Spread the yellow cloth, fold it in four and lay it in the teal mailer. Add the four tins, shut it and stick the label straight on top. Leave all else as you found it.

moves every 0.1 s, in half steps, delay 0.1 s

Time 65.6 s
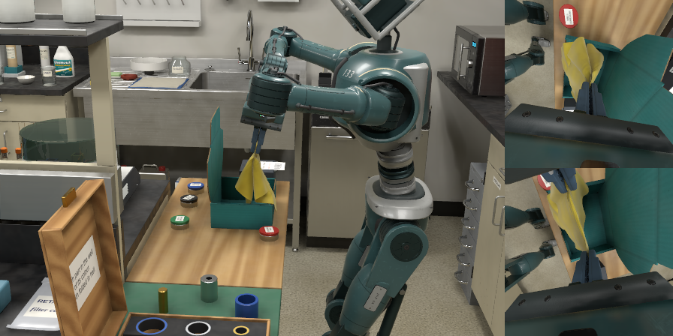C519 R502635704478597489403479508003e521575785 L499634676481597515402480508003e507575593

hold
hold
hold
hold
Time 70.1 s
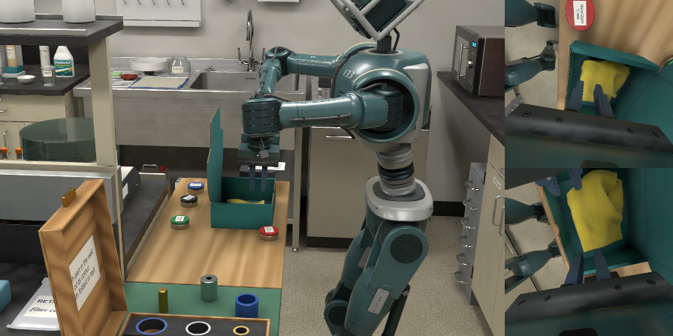C519 R503664705495599488400496507020e519591784 L501663677497599513400496507020e504589598

R504550501500500492500 L503550503500500492500
R505560503500500492500 L503560503500500492500
R507560502500500494500 L505560503498500494500
R506556500501500496500 L506556500
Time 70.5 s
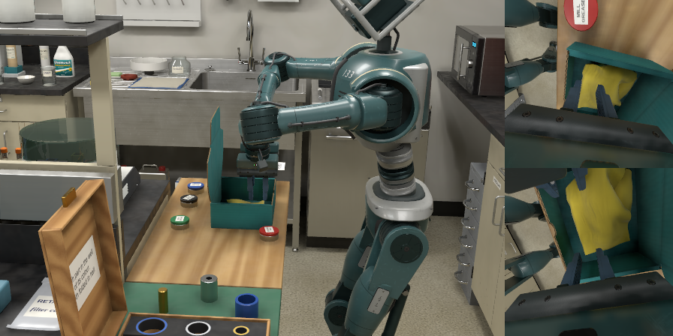C519 R504673705500599488400501507028e518596783 L502671678502599512400501507028e503595599

R506550500 L506550500
R504542501 L504542499
R500534500 L502534499e499510504
R500518500 L500518500e499504504
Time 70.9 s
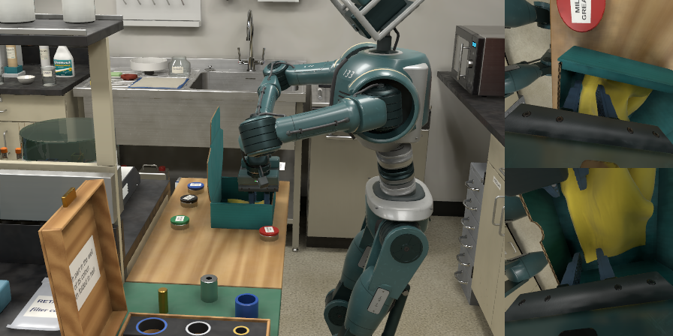C519 R506684705502599488400503507028e518603781 L503683678503599511400502507028e503602601

hold
L500504500
hold
hold
R500502500
